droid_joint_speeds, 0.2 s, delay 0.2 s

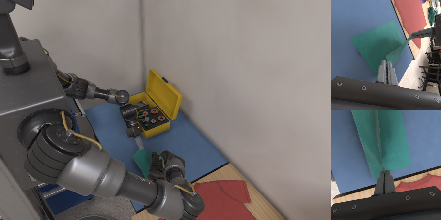R joints 48 28 -90 94 -48 -39 44, 436 -122 70, 20 21 -96, 98 -1 20, 2. L joints 27 27 -47 73 -59 -4 58, 444 106 79, 0 -73 -68, -66 -51 55, 1. Torso joints 931. Base. Camera 88 -672 1072, 41 64 -65, 85 -52 3

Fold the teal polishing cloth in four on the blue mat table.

[0.05, -0.11, 0.03, -0.33, -0.07, 0.24, -0.08, 1.00, 0.12, -0.13, 0.01, -0.22, -0.07, -0.23, 0.41, 1.00, 0.000, 0.000, 0.000, 0.00]
